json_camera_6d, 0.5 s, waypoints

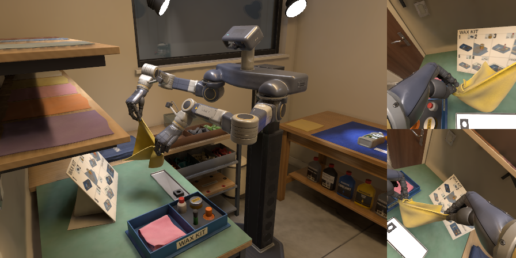R -259 -51 1287, 9 96 26, -68 25 -69, 0, tips 15 43 125, 27 49 125, 5 50 126, -10 43 56, -22 41 51. L -149 98 1194, -28 78 56, 64 -28 71, 0, tips 14 -42 125, 27 -48 125, 6 -53 126, -10 -43 56, -22 -42 51. Base. Camera 1576, -3 -94 -35
{"right": {"position": [-0.259, -0.051, 1.287], "rotation": [0.727, 0.115, -0.676, -0.681, 0.247, -0.690], "gripper": 0.000, "thumb": [0.015, 0.043, 0.125], "index": [0.027, 0.049, 0.125], "middle": [0.005, 0.050, 0.126], "ring": [-0.010, 0.043, 0.056], "little": [-0.022, 0.041, 0.051]}, "left": {"position": [-0.149, 0.098, 1.194], "rotation": [-0.714, -0.561, 0.420, 0.642, -0.285, 0.712], "gripper": 0.000, "thumb": [0.014, -0.042, 0.125], "index": [0.027, -0.048, 0.125], "middle": [0.006, -0.053, 0.126], "ring": [-0.010, -0.043, 0.056], "little": [-0.022, -0.042, 0.051]}, "base": [0.000, 0.000, 0.000]}

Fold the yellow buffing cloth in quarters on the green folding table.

{"right": {"position": [-0.253, -0.062, 1.258], "rotation": [0.770, 0.203, -0.605, -0.637, 0.290, -0.714], "gripper": 0.000, "thumb": [0.018, 0.074, 0.112], "index": [0.019, 0.035, 0.119], "middle": [0.005, 0.036, 0.118], "ring": [-0.010, 0.043, 0.056], "little": [-0.021, 0.041, 0.051]}, "left": {"position": [-0.142, 0.112, 1.198], "rotation": [-0.711, -0.577, 0.401, 0.638, -0.291, 0.713], "gripper": 0.000, "thumb": [0.018, -0.072, 0.110], "index": [0.020, -0.036, 0.119], "middle": [0.005, -0.037, 0.118], "ring": [-0.010, -0.043, 0.056], "little": [-0.022, -0.042, 0.051]}, "base": [0.000, 0.000, 0.000]}
